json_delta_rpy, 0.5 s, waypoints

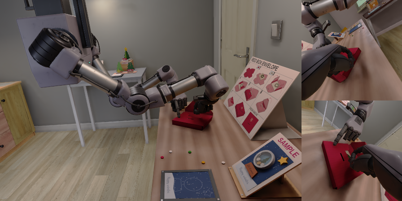R 577 -40 36, -5 9 -99, -3 100 9, 0, tips 33 78 95, 26 110 122, 5 40 64, -11 38 59, -27 37 54. L 484 82 19, 0 -21 -98, -14 97 -21, 0, tips 33 -78 94, 26 -110 121, 5 -40 64, -11 -37 59, -27 -36 55. Base. Camera 315 -911 456, 3 94 -33, 99 -7 -10

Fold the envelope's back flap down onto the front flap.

{"right": {"position": {"x": -52.7, "y": -44.9, "z": -18.4}, "rotation": {"roll": 13.0, "pitch": 2.4, "yaw": -7.1}, "thumb": {"thumb_x": 0.2, "thumb_y": -0.1, "thumb_z": -0.1}, "index": {"index_x": -0.1, "index_y": -0.1, "index_z": 0.0}, "middle": {"middle_x": 0.0, "middle_y": 0.0, "middle_z": 0.1}, "ring": {"ring_x": 0.0, "ring_y": 0.1, "ring_z": -0.8}, "little": {"little_x": 0.2, "little_y": 0.1, "little_z": 0.0}}, "left": {"position": {"x": -1.1, "y": -0.7, "z": -1.1}, "rotation": {"roll": 0.2, "pitch": 0.0, "yaw": 0.0}, "thumb": {"thumb_x": 0.6, "thumb_y": -0.4, "thumb_z": 0.1}, "index": {"index_x": 0.0, "index_y": 2.8, "index_z": 0.8}, "middle": {"middle_x": 0.0, "middle_y": -0.6, "middle_z": 0.5}, "ring": {"ring_x": 0.4, "ring_y": 0.5, "ring_z": 0.8}, "little": {"little_x": 0.3, "little_y": -0.1, "little_z": -0.1}}, "base": {"forward": -0.2, "left": -0.1, "turn_left": 0.0}}
